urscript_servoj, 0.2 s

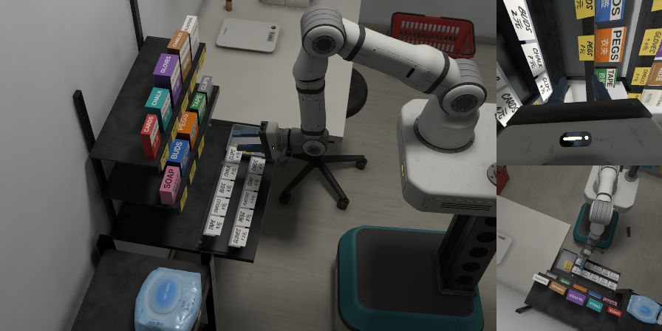R joints -5 59 129 11 -86 91, 624 8 148, 97 -10 -21, 21 -2 98, 48. Torso joints 585. Camera 487 1201 1446, 6 -65 -76, -100 -9 0
servoj([-0.0871, 1.0329, 2.2494, 0.1875, -1.4953, 1.5948])
rq_move(145)
set_torso([0.585])

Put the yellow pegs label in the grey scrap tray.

servoj([-0.1294, 1.1233, 2.1614, 0.2343, -1.6648, 1.6087])
